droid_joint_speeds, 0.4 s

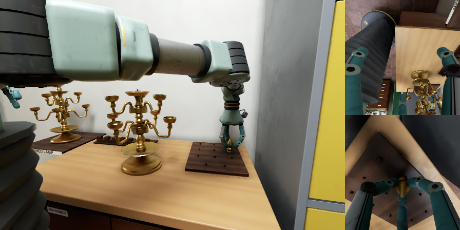R joints 91 76 -110 46 -103 91 -46, 380 -733 949, 0 0 -100, -98 21 0, 22, tips 0 -18 146, 17 10 146, -17 10 145. L joints 89 30 -64 106 -117 125 40, 429 72 1153, -14 -28 -95, 99 4 -15, 142, tips 0 82 147, 71 -41 147, -71 -41 147. Torso joints 430. Base. Camera -209 -340 1198, 96 -23 -18, -24 -97 -2

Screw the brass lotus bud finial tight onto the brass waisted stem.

[0.57, 0.23, -0.03, 0.72, -0.59, 0.51, -0.40, 0.95, 0.000, 0.000, -0.003, 0.000, 0.000, 0.000, 0.000, 0.000, 0.000, 0.00, 0.00, 0.00, 0.00, 0.00, 0.00, 0.00, 0.00, 0.000, 0.000, 0.000, 0.000, 0.000, 0.000, 0.000, 0.000, 0.000, 0.000, 0.000, 0.000, 0.000]
